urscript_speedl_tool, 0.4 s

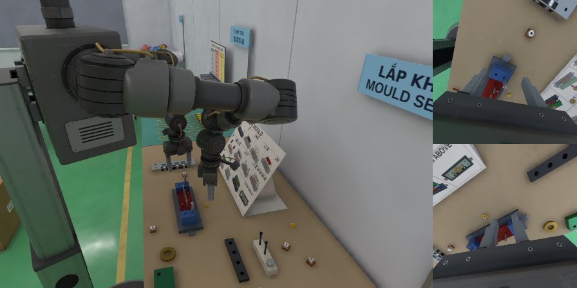R -19 594 753, -1 100 0, -4 0 -100, 30. L -156 598 942, 1 100 0, 89 -1 46, 74. Base. Camera 728, 0 46 89, 100 0 0

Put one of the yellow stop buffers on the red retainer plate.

speedl(in_tool([-0.053, -0.170, 0.077, -0.01, 0.01, -0.06]), a=5) # right
rq_move(186) # right
speedl(in_tool([0.212, 0.045, -0.001, -0.01, 0.01, -1.42]), a=5) # left
rq_move(84) # left
set_base([0.000, 0.000, 0.000])
